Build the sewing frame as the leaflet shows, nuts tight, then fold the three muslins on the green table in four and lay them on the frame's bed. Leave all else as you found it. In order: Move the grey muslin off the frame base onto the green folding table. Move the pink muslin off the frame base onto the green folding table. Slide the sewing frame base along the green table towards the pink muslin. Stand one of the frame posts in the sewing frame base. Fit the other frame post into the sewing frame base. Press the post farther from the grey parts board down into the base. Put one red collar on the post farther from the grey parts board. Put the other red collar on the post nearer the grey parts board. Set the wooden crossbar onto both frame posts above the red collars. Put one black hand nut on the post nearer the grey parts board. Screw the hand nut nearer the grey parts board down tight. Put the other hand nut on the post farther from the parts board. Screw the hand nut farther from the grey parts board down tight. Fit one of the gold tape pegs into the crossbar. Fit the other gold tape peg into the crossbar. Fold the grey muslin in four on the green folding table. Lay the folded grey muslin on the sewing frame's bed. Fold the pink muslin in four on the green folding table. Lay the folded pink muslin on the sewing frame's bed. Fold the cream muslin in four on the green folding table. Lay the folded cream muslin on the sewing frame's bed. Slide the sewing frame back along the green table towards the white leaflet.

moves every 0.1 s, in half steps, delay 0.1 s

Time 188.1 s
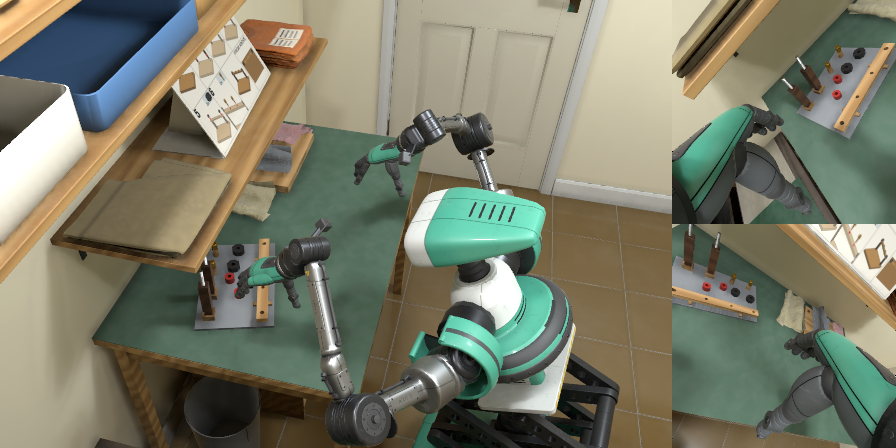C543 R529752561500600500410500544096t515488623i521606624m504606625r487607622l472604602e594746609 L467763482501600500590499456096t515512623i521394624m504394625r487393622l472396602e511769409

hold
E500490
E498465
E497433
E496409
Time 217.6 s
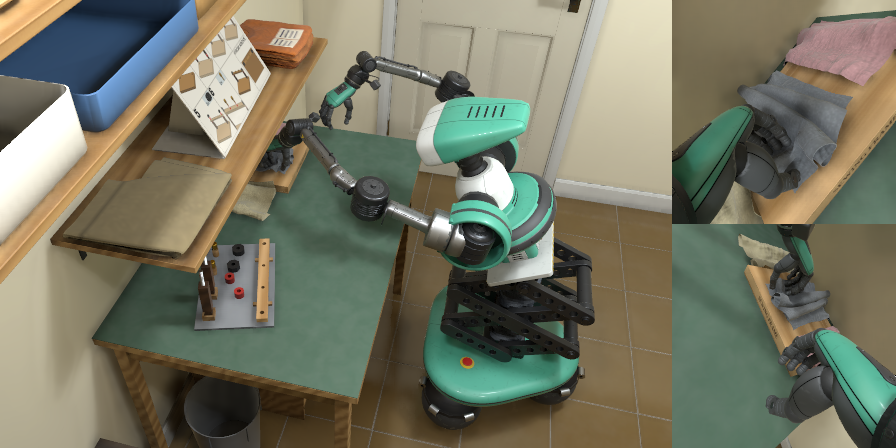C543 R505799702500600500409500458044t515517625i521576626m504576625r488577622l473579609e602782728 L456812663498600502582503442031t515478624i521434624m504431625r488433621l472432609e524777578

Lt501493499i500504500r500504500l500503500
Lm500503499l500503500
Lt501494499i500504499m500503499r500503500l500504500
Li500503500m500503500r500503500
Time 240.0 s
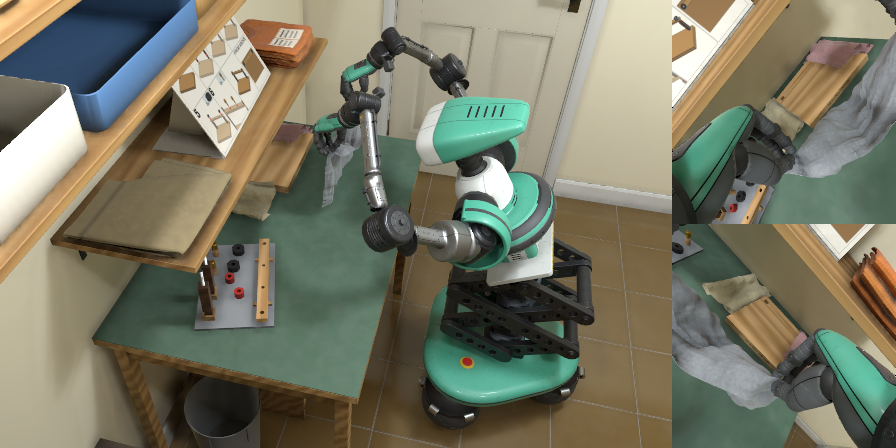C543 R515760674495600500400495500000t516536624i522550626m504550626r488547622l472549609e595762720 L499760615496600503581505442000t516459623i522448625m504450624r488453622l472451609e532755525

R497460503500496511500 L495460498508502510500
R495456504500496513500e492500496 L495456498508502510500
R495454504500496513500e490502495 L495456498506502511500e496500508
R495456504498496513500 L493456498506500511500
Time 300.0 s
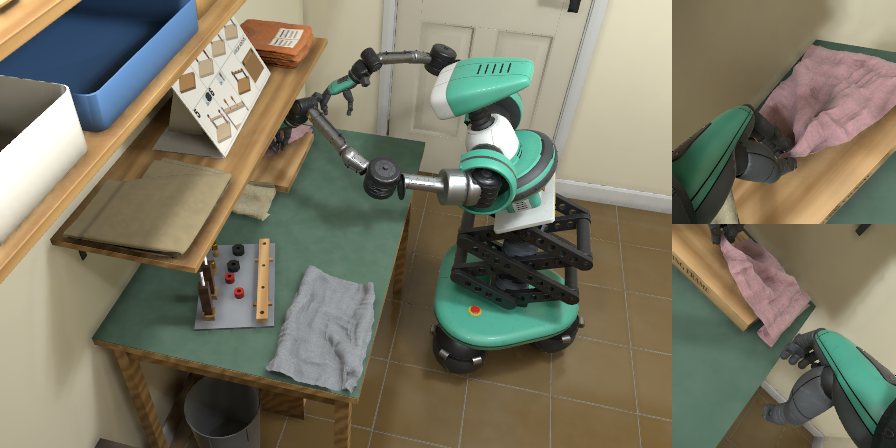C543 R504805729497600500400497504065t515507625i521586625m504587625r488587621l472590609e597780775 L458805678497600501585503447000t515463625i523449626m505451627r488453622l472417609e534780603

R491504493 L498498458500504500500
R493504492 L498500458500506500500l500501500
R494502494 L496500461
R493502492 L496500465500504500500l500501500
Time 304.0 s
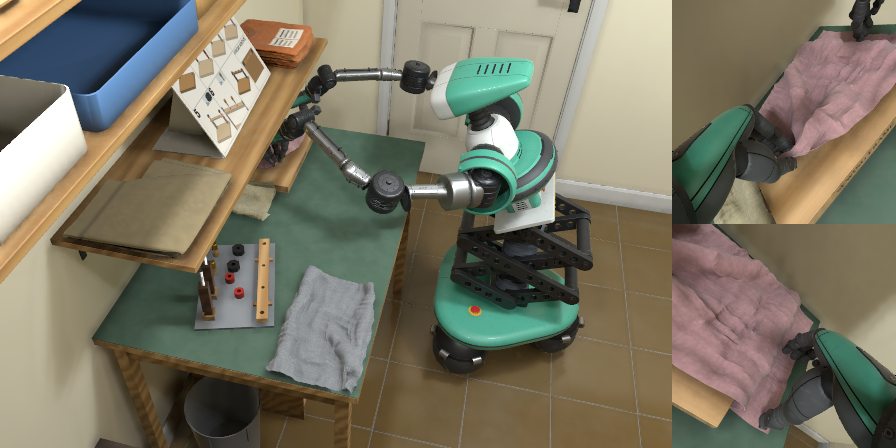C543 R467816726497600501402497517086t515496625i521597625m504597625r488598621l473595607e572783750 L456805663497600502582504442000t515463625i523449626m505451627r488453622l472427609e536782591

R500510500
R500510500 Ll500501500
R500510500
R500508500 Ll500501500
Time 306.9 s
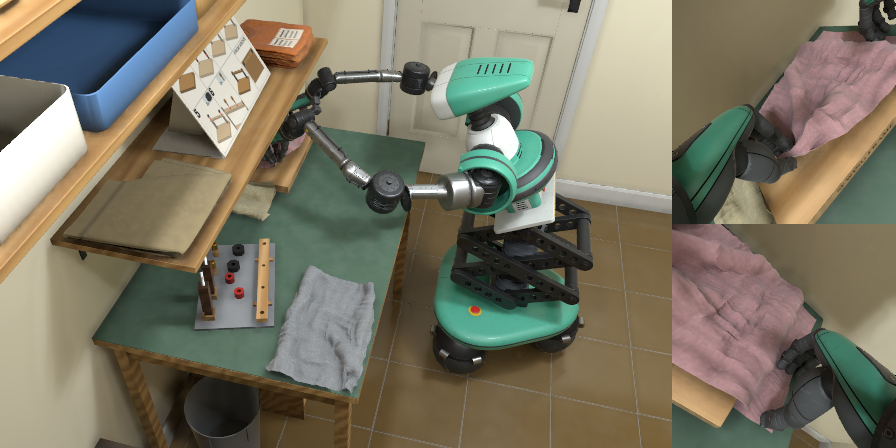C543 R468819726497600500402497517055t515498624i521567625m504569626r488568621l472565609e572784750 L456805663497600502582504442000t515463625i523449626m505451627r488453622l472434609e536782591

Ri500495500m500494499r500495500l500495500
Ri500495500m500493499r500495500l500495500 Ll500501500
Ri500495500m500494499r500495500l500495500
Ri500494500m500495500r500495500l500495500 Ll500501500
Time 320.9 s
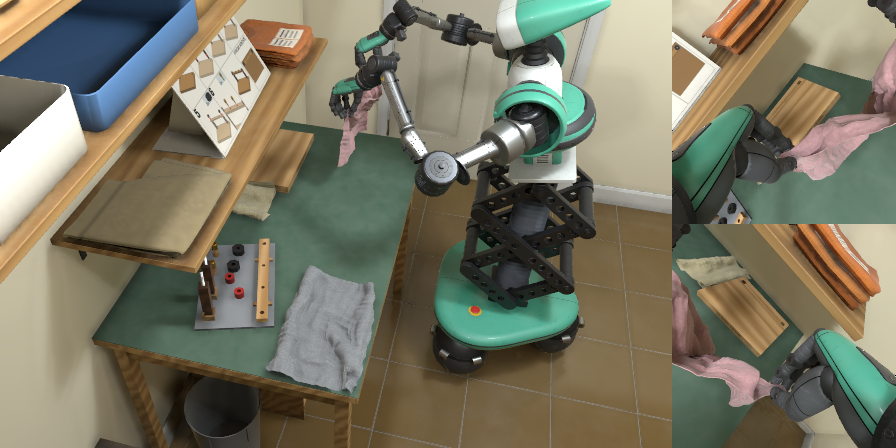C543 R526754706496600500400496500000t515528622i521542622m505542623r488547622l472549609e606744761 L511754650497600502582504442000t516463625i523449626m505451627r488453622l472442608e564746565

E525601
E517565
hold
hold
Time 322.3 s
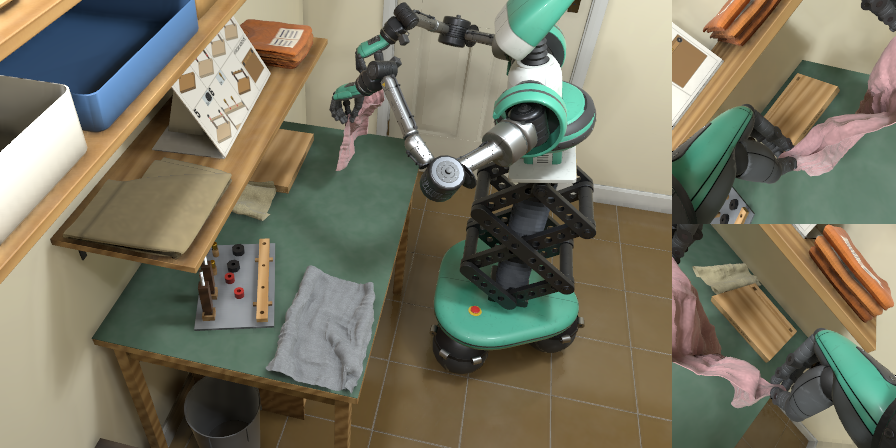C543 R527754698497600500400497494000t515528622i521542622m505542623r488547622l472549609e603745758 L512754642497600502580504440000t516463625i523449626m505451627r488453622l472442608e567747561

R505502444500490500500 L506502452498506500500
R505502442498490500500 L506502452498506498500
R503504445498490500500 L506502452500508498500
R503504445500490500500 L504502453500508500500
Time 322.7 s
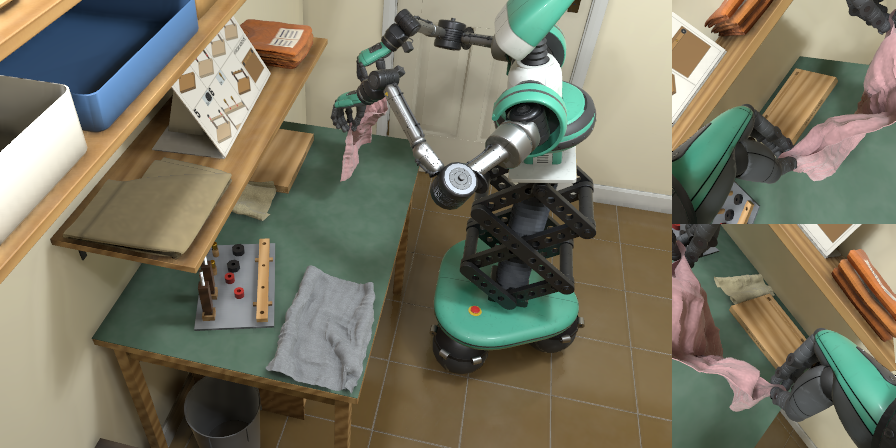C543 R527755686496600499401496487000t515528622i521542622m505542623r488547622l472549609e598745752 L513755632497600502577503436000t516463625i523449626m505451627r488453622l472442608e573746553

R505502444500490500500 L504504453500506500500
R505502442500488500500 L506502452500506498500
R505502442500488500500 L506502452500506498500
R503502447500490500500 L505502455500506500500
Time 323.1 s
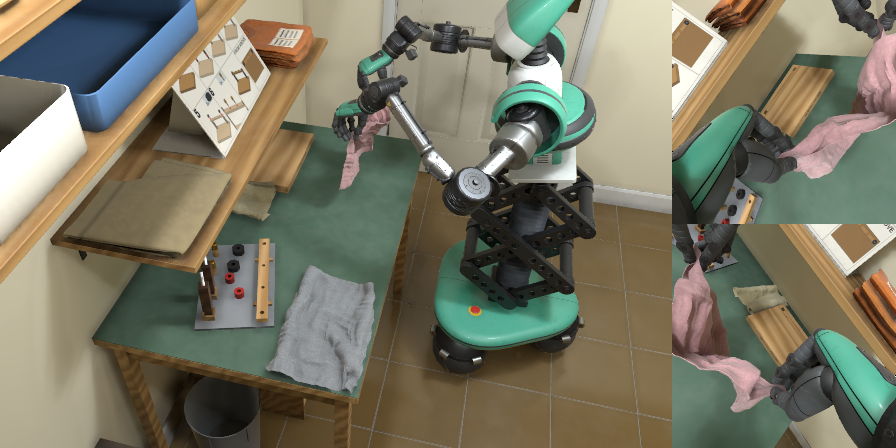C543 R528756674497600499402497479000t515528622i521542622m505542623r488547622l472549609e594745746 L514756622498600502573503432000t516463625i523449626m505451627r488453622l472442608e580745546

R503502457498492500500 L504502463500506500500
R501500469 L504502473
R501500484500498500500 L502500486
L501500496498502500500
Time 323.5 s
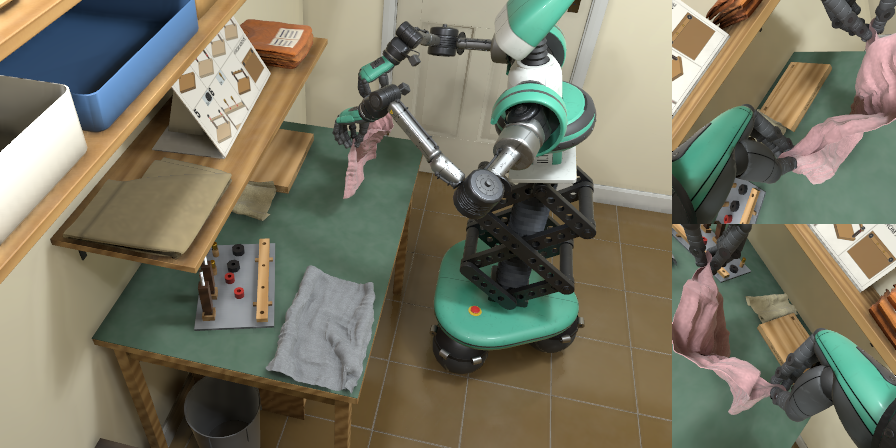C543 R528756666497600499403497475000t515528622i521542622m505542623r488547622l472549609e591745741 L514756615498600502571503430000t516463625i523449626m505451627r488453622l472442608e586743541

hold
L500498502500500500500
hold
hold
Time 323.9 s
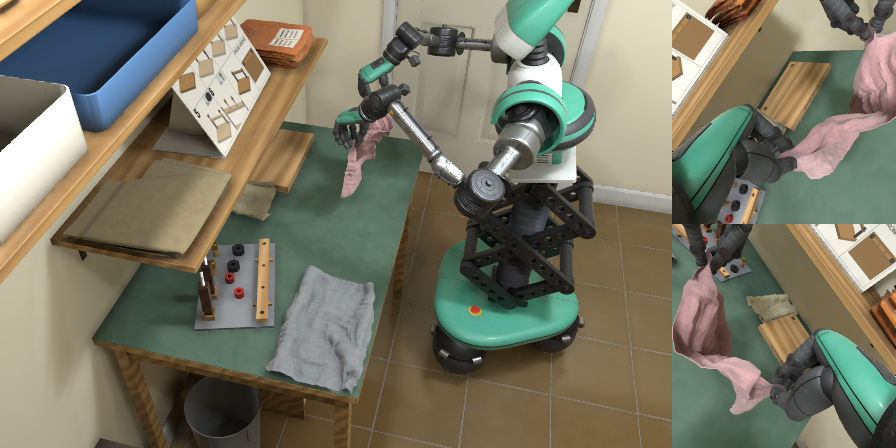C543 R528756666497600499403497475000t515528622i521542622m505542623r488547622l472549609e591745740 L514756615498600502571503429000t516463625i523449626m505451627r488453622l472442608e586742541

L502500500
hold
B501505500
B505515500
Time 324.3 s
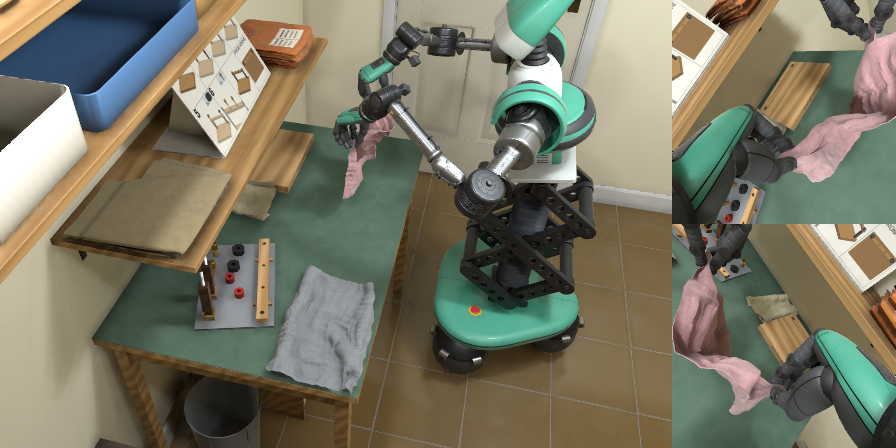C543 R528756666497600499403497475000t515528622i521542622m505542623r488547622l472549609e591745740 L515756615498600502571503430000t516463625i523449626m505451627r488453622l472442608e586742541

B509528500
B512540501
B515551501
B517558501
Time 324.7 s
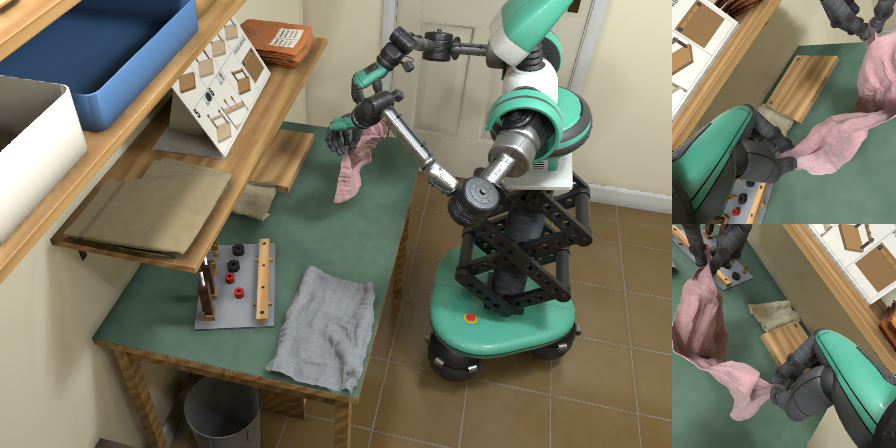C543 R521756655497600499403497475000t515528622i521542622m505542623r488547622l472549609e585745731 L508756604498600502571503430000t516463625i523449626m505451627r488453622l472442608e581742532

B519562501
B519563501
B519562501
B517557501
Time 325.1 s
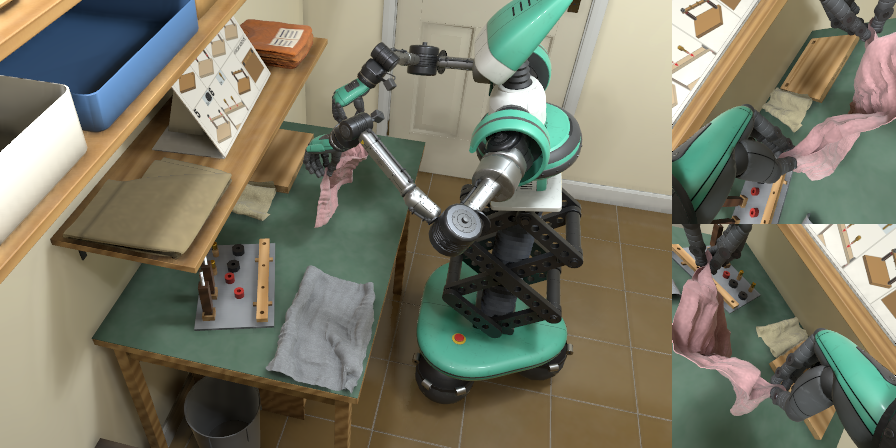C543 R507756631497600499403497474000t515528622i521542622m505542623r488547622l472549609e571745709 L494756580498600502571503430000t516463625i523449626m505451627r488453622l472442608e567742510

B515550501
B512540500
B508529500
B505516500
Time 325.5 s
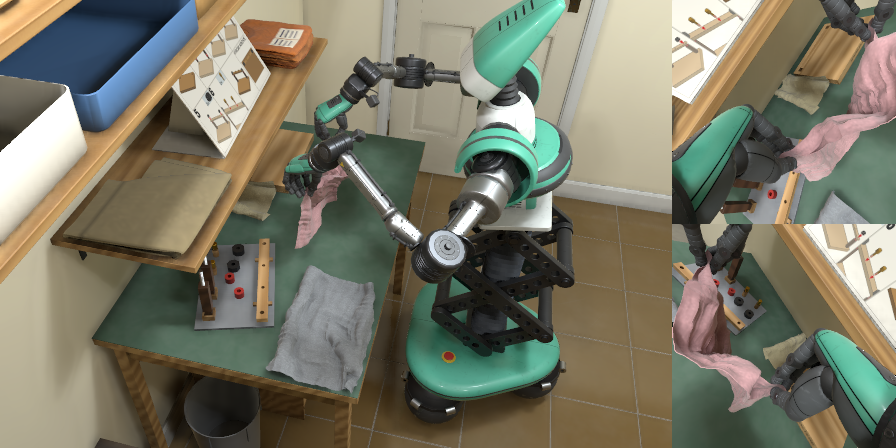C543 R496757613497600499403497474000t515528622i521542622m505542623r488547622l472549609e559745690 L483757562498600502571503430000t516463625i523449626m505451627r488453622l472442608e556742490

hold
hold
hold
hold
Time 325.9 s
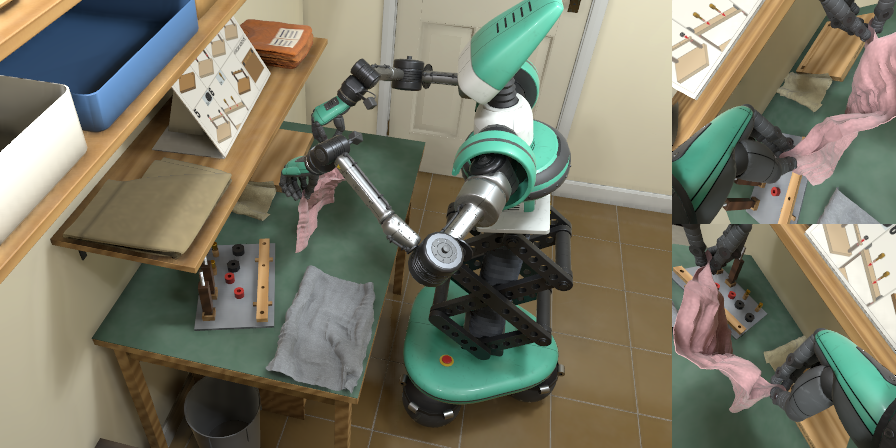C543 R495756612497600499403497474000t515528622i521542622m505542623r488547622l472549609e557745686 L482756561498600502571503430000t516463625i523449626m505451627r488453622l472442608e554742487

hold
hold
hold
hold
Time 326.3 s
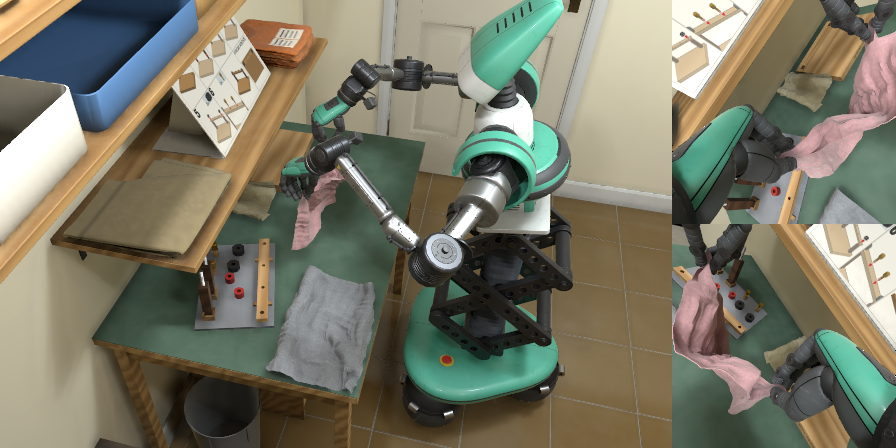C543 R495756611497600499403497474000t515528622i521542622m505542623r488547622l472549609e557745686 L482756560498600502571503430000t516463625i523449626m505451627r488453622l472442608e554742487

hold
hold
hold
hold
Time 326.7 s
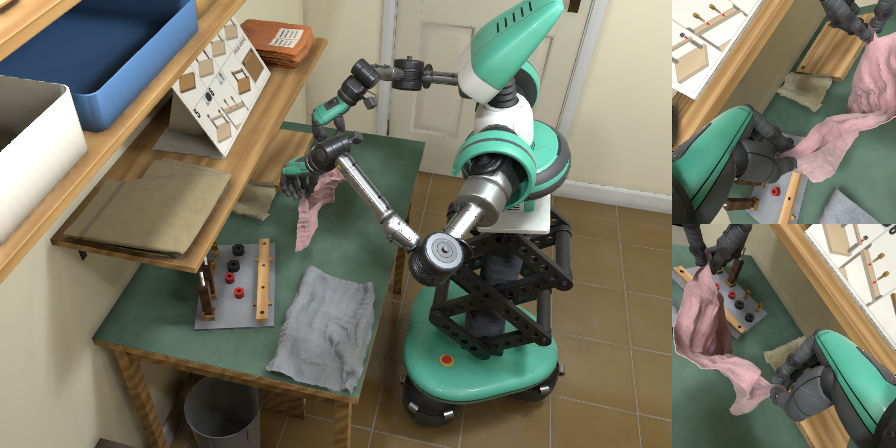C543 R495756611497600499403497474000t515528622i521542622m505542623r488547622l472549609e557745686 L482756561498600502571503430000t516463625i523449626m505451627r488453622l472442608e554742487

hold
hold
hold
hold
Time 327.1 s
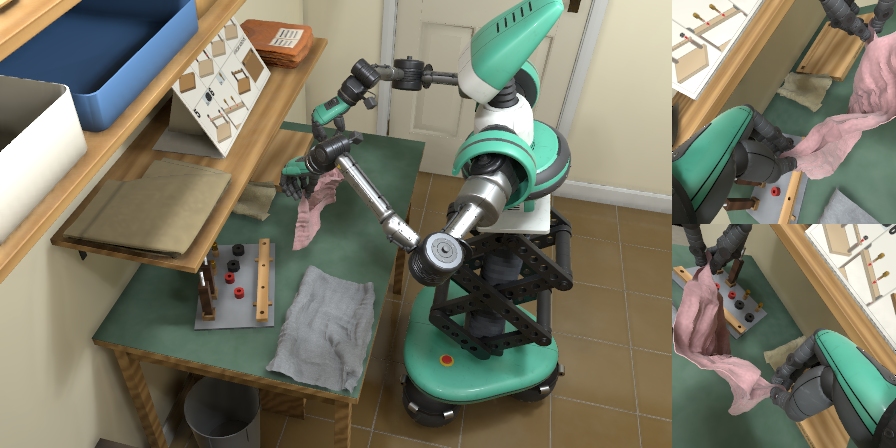C543 R495756611497600499403497474000t515528622i521542622m505542623r488547622l472549609e557745686 L482756561498600502571503430000t516463625i523449626m505451627r488453622l472442608e554742487

hold
hold
hold
hold
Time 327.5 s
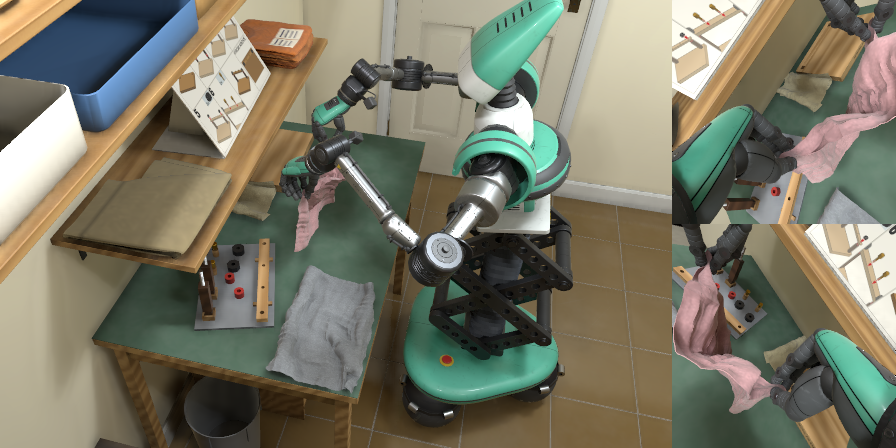C543 R495756611497600499403497474000t515528622i521542622m505542623r488547622l472549609e557745686 L482756561498600502571503430000t516463625i523449626m505451627r488453622l472442608e554742487

hold
hold
hold
hold
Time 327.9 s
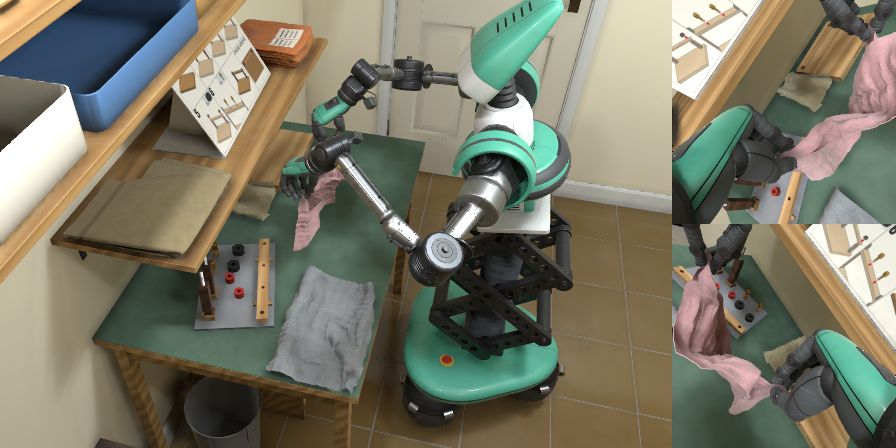C543 R495756611497600499403497474000t515528622i521542622m505542623r488547622l472549609e557745686 L482756561498600502571503430000t516463625i523449626m505451627r488453622l472442608e554742487

hold
R502506500 L502506500
R506514499 L504514499
R508526501 L508526501
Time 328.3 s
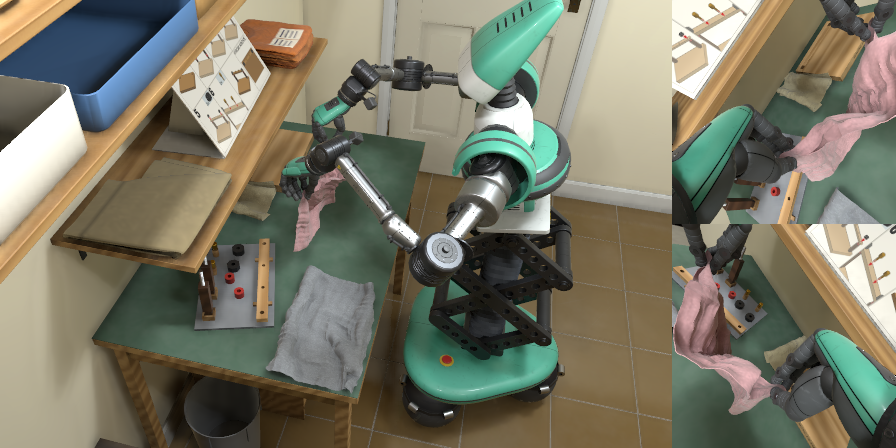C543 R495757611497600499403497474000t515528622i521542622m505542623r488547622l472549609e557745686 L482757561498600502571503430000t516463625i523449626m505451627r488453622l472442608e554742487

R510534500 L510532500
R514542500 L514540498500502500500
R516544498 L516546498
R517548495 L518550497
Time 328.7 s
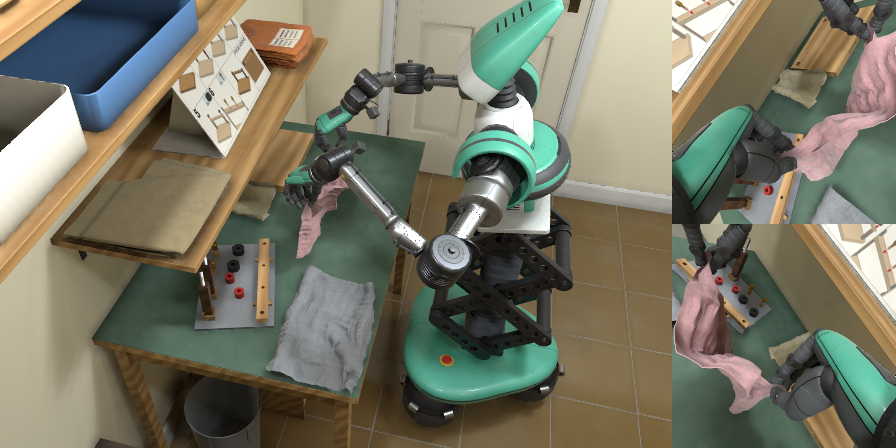C543 R498765611497600499403497474000t515528622i521542622m505542623r488547622l472549609e559749688 L484765560498600502571503430000t516463625i523449626m505451627r488453622l472442608e558742484

R517550495 L518550497
R520550497 L517550495
R519550495 L519550495
R521550495 L521548495
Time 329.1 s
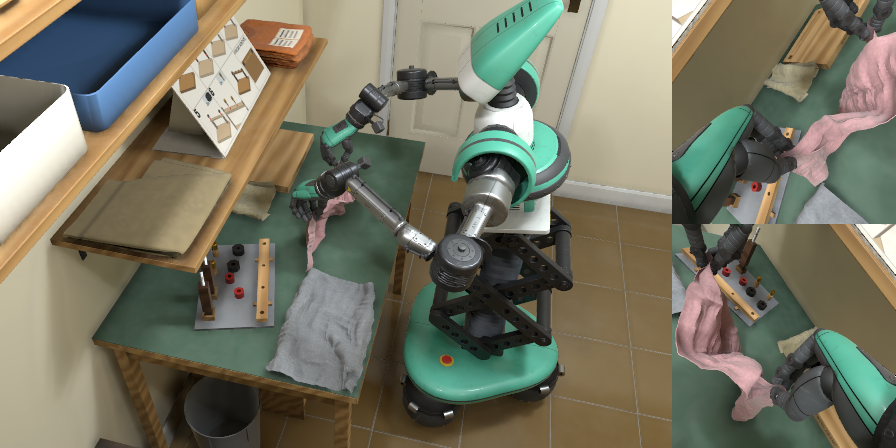C543 R501775610497600499403497474000t515528622i521542622m505542623r488547622l472549609e561755690 L488775560498600502571503429000t516463625i523449626m505451627r488453622l472442608e563739481

R521548495 L521548495
R523548494e514518510 L523546492502502500500
R523546494 L525544494
R527544494 L527544494500500500500
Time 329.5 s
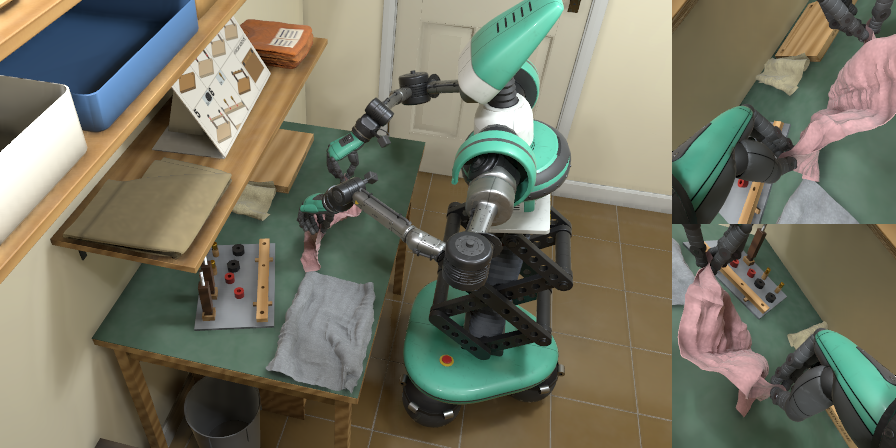C543 R506785609497600499403497474000t515528622i521542622m505542623r488547622l472549609e564760691 L492785558498600503570504429000t516463625i523449626m505451627r488453622l472442608e568735479

R527544494 L529544493
R529542491 L529542491
R533542491 L531542491
R535540490 L533540491
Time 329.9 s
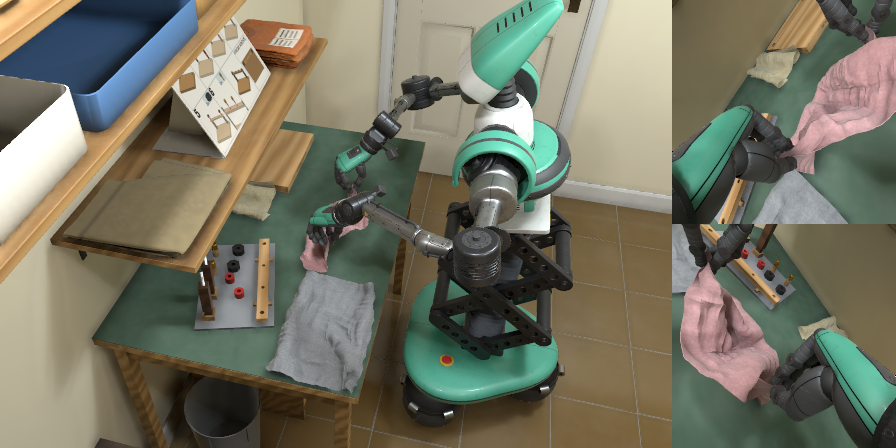C543 R512794608497600499403497474000t515528622i521542622m505542623r488547622l472549609e567764692 L498794557497600502571503429000t516463625i523449626m505451627r488453622l472442608e572731478

R535542490 L535540492
R535540490 L537540492
R535540490 L537538490
R535536490e512514502 L537536490
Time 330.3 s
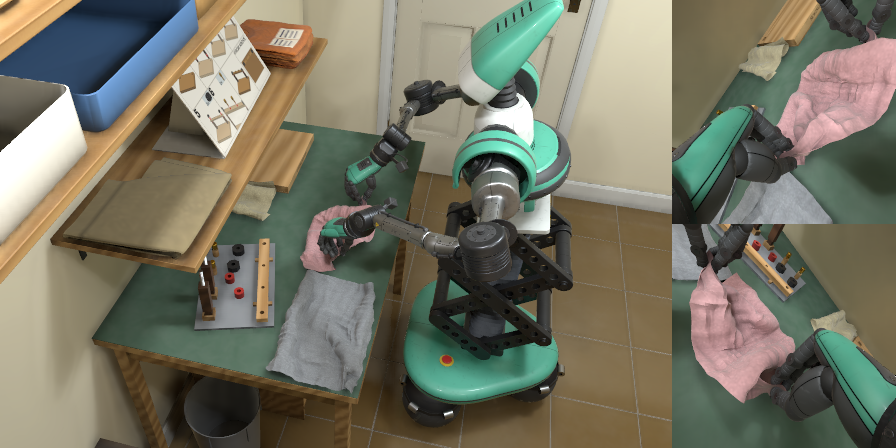C543 R519803606497600499403497474000t515528622i521542622m505542623r488547622l472549609e570769693 L505803555497600502571503429000t516463625i523449626m505451627r488453622l472442608e576726477

R537536490e512514502 L537536490
R539534490e512516500 L539536490
R539534490 L537534490
R535530490 L535528492
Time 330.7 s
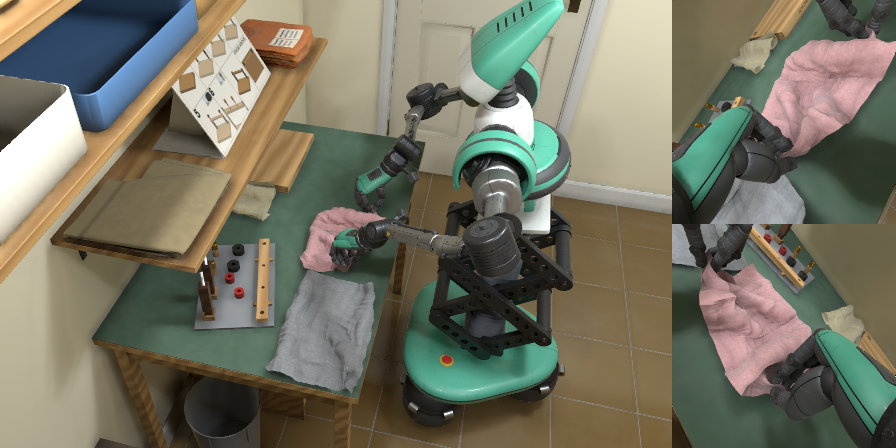C543 R527811603497600499403497474000t515528622i521542622m505542623r488547622l472549609e573773693 L513811553497600502571503429000t516463625i523449626m505451627r488453622l472442608e578723477

R531526493 L531524493
R523518494 L523518494
R515512496 L515512496
R508506497 L508506497
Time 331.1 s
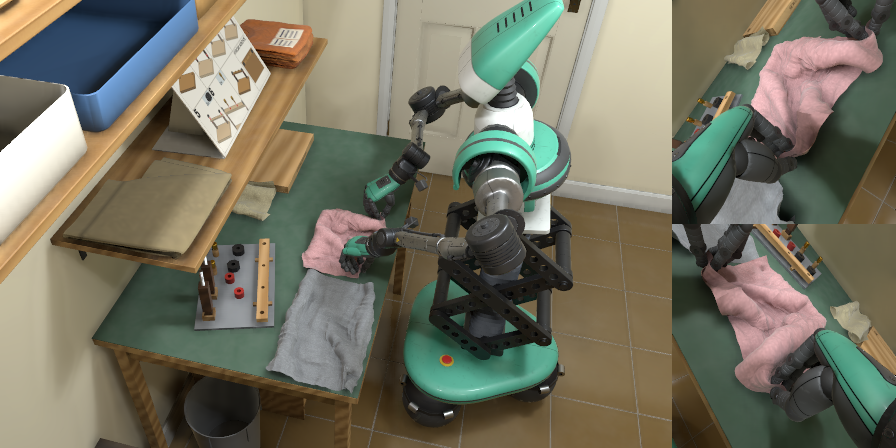C543 R532815602497600499403497474000t515528622i521542622m505542623r488547622l472549609e576776692 L518815551497600502571504429000t516463625i523449626m505451627r488453622l472442608e580721477

hold
hold
Rt501509498m499500500 L500498500502500500500i497512495
Rt501505499i500503501m499508502r499507501l499506501 Lt501485494i498504498m499500498r499493501l500495501
Rt500496501i501518504m499523504r499517501l498515501 Lt500504498i499488500m499490498r499483501l500488501
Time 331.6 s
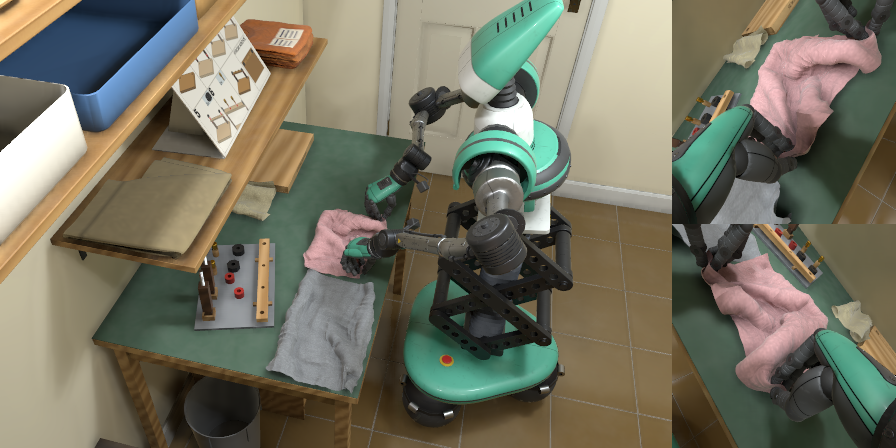C543 R533816602497600499403497474000t515528622i522542622m505542623r488547622l472549609e576776692 L519816551497600502571504429000t516463625i523449626m505451627r488453622l472442608e580721477

Rt500490502i501529503m499530503r499528502l499525500 Lt499517499i499480500m499479499r499472502l500483501
Rt500488502m500522501r500519499l501519500 Lt499522500i499478499r500481500
Ri499517500m501514499r501509498l501511499 Lt499517501m500485500r501491498l501491499
Rt500497500i498509499r501504498l502506499 Lt500507500i500494499m500491500r501496498
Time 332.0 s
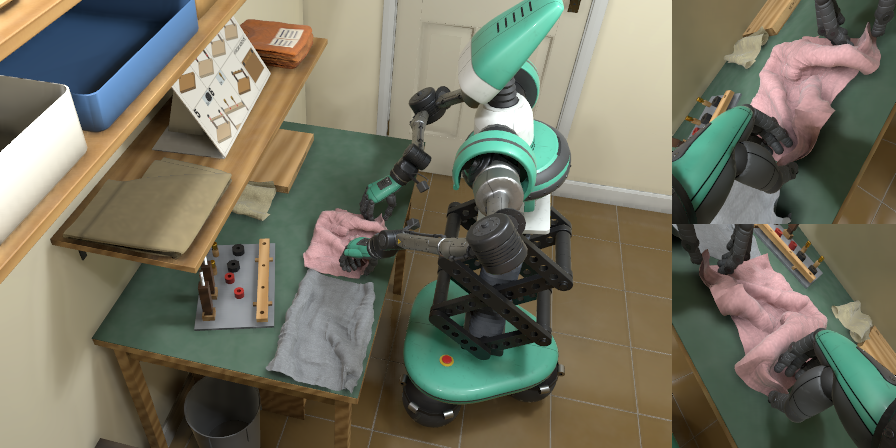C543 R533816602497600499403497474031t515521624i523566626m503569626r487571623l471571610e576776692 L519816551497600503571504429028t515475624i521431626m504433625r486429624l472426610e580721477

Lm500495500
Rm500501500 Ll500499500
Ri500501500
Rl500501500
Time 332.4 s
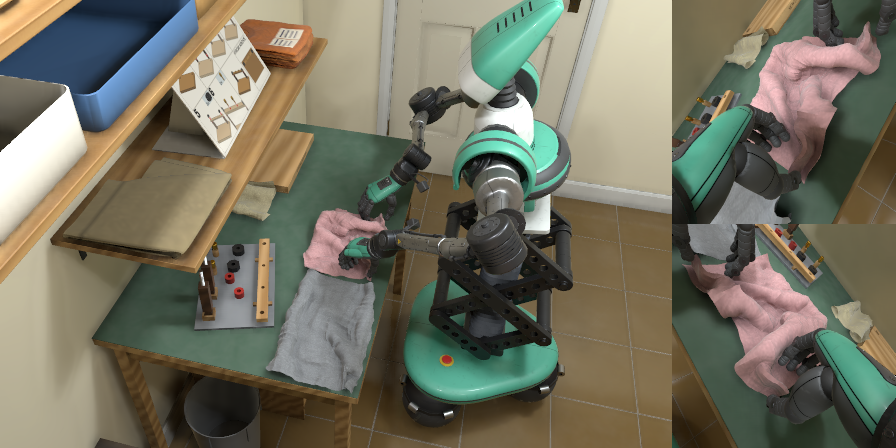C543 R533816602497600499403497474042t515518624i521575625m504575625r488575621l472578609e576776692 L519816551497600503571504429042t515482624i521425625m504425625r487425622l473422609e580721477

hold
R502498500
hold
R500498500 L500498500
hold
R500498500
L502498500
R500498500
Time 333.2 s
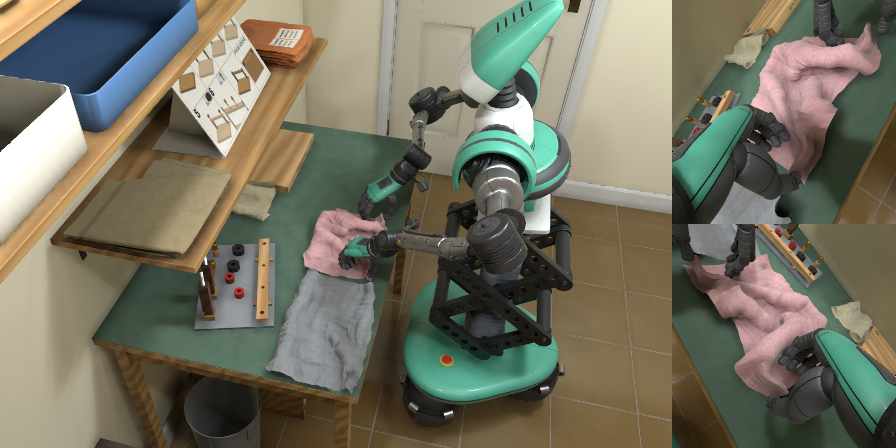C543 R533816602497600499403497474042t515518624i521575625m504575625r488575621l472578609e576776692 L519815551497600503571504429042t515482624i521425625m504425625r487425622l473422609e580721477

R500498500
L500498500
R500498500
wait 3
R500486500 L500488500
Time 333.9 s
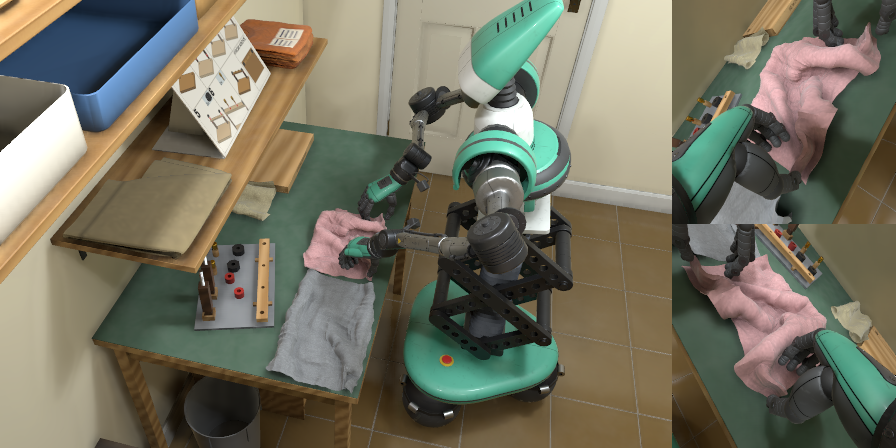C543 R533815602497600499403497474042t515518624i521575625m504575625r488575621l472578609e576776692 L519815551497600503571504429042t515482624i521425625m504425625r487425622l473422609e581720477

R500472502 L500474500
R500456502 L498458502
R498448502e482480499 L498448502
R494446501e479478497 L494446503e519470505
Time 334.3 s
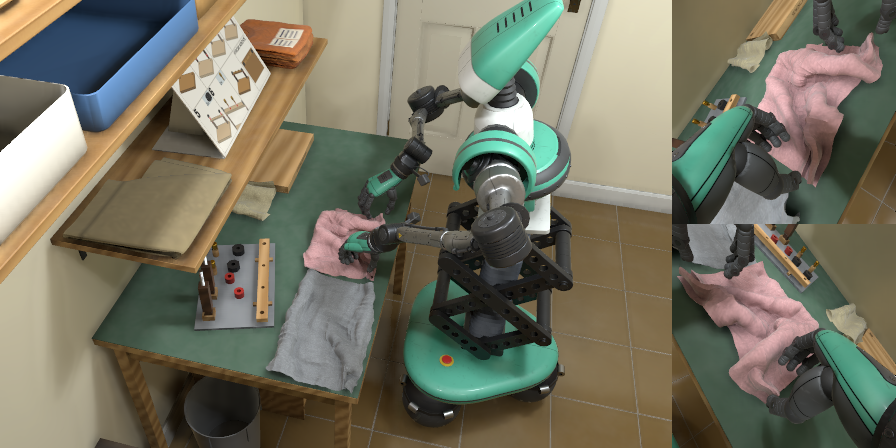C543 R533809602497600499403497474042t515518624i521575625m504575625r488575621l472578609e575775692 L519809551497600503571504429042t515482624i521425625m504425625r487425622l473422609e582717477

R492454503500502500500e484482499 L492452503
R490466512500504500500 L485466510500498500500
R485478523500504500500 L481478521
R482488539500506500500 L473484537500496500500
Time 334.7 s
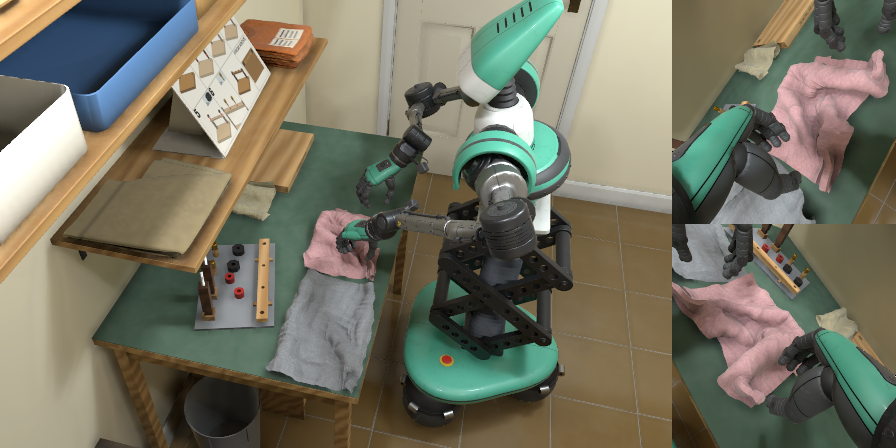C543 R531800604497600499403496476042t515518624i521575625m504575625r488575621l472578609e571771692 L517800553497600503571504430042t515482624i521425625m504425625r487425622l473422609e585712478

R480490552500506500500 L469488547500494500500
R478490564500506500500 L463488561
R473490573500506500500 L460490569500496500500
R472492581500506500500 L457492576498496500500
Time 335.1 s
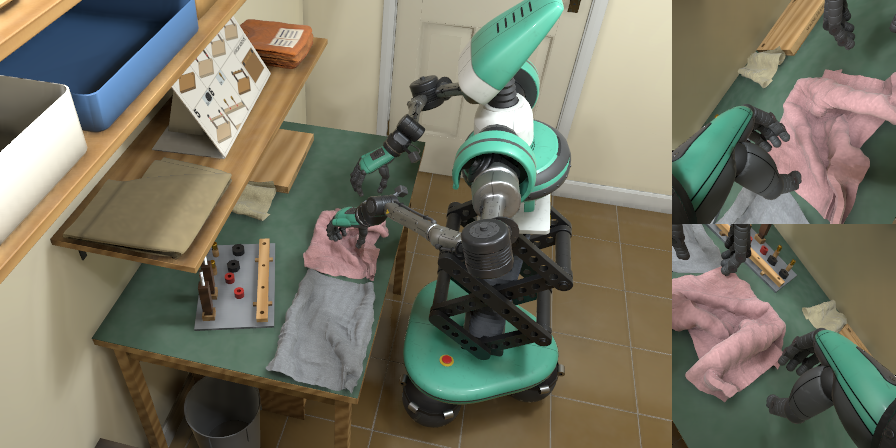C543 R527798615496600499402496480042t515518624i521575625m504575625r488575621l472578609e576769699 L510798563498600503573504432042t515482624i521425625m504425625r487425622l473422609e576724477

R471494588500506500500e548470557 L456492578498496502500
R470494590500506500500 L456494580500496502500
R470494590500506500500 L458496580500496502500
R469496588500506500500 L463496575500496502500e436574567
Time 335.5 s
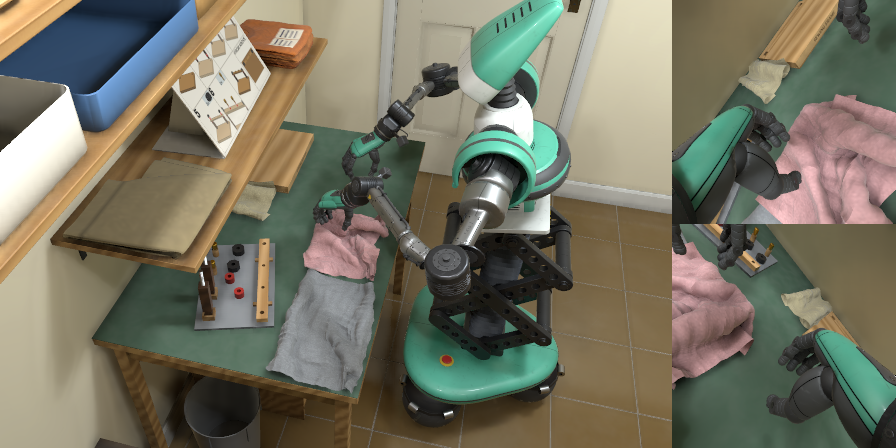C543 R520797633497600499401496484042t515518624i521575625m504575625r488575621l472578609e585763711 L501797579498600502575503434042t515482624i521425625m504425625r487425622l473422609e561749484

R469498586500506500500 L467498570500496502500e444554566
R468498580 L470498567500496502500
R469500574500504500500 L472502565
R470500569 L472502563500498500500
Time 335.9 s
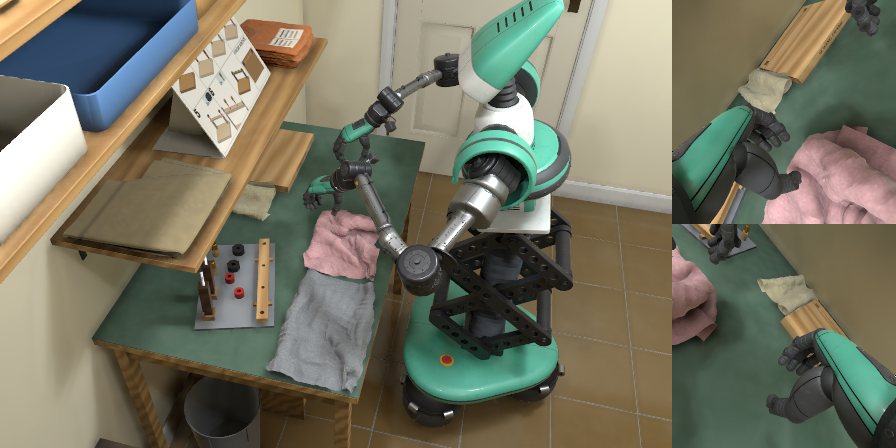C543 R514796650497600499401497487042t515518624i521575625m504575625r488575621l472578609e595758718 L494796594498600502577503436042t515482624i521425625m504425625r487425622l473422609e548762498

R470502567500504502500 L472504563500498500500
R468504566 L472504565
R466506566 L474506567502498502500
R466508564500502500500 L474506567502496502500
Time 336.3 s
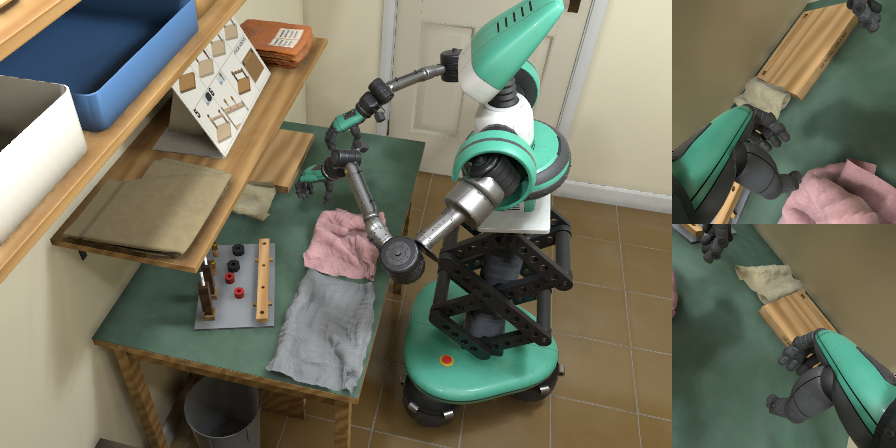C543 R508797664496600499401496489042t515518624i521575625m504575625r488575621l472578609e600756721 L488797608498600502578503437042t515482624i521425625m504425625r487425622l473422609e540768512

R466510564 L476508567
R466510564500502500500 L476508565500498502500
R467510562 L477510562500498502500
R470510555500502502500 L481508558
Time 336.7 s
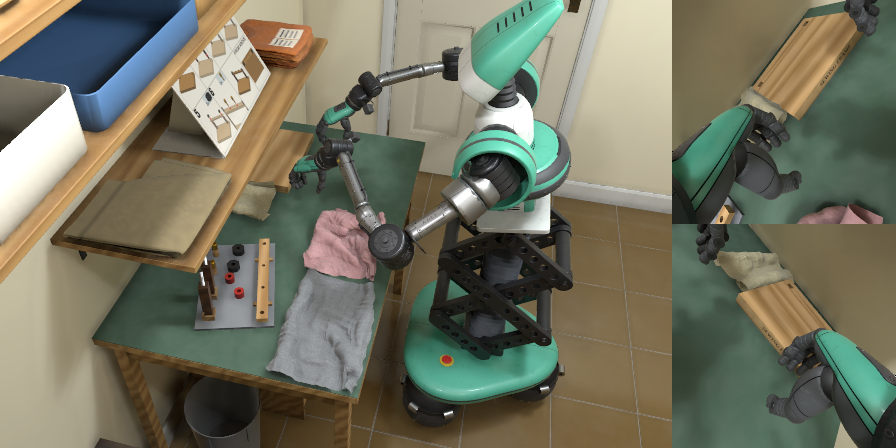C543 R501799677497600499401497490042t515518624i521575625m504575625r488575621l472578609e601755721 L483799621498600502579503439042t515482624i521425625m504425625r487425622l473422609e535771526

R475508545 L485508549500498502500e485496545
R481506533502502500500 L490506536
R485504523 L492504524
R492502511 L496502513
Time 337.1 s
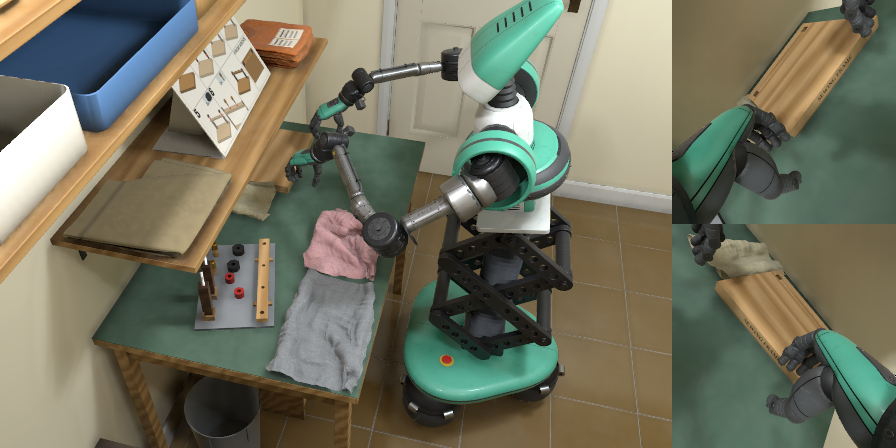C543 R496801686497600500400497491042t515518624i521575625m504575625r488575621l472578609e600755721 L480801631497600502579503439042t515482624i521425625m504425625r487425622l473422609e532771536

hold
hold
hold
R492502501e494494501 L493502505
R484504502500498500500 L486504512
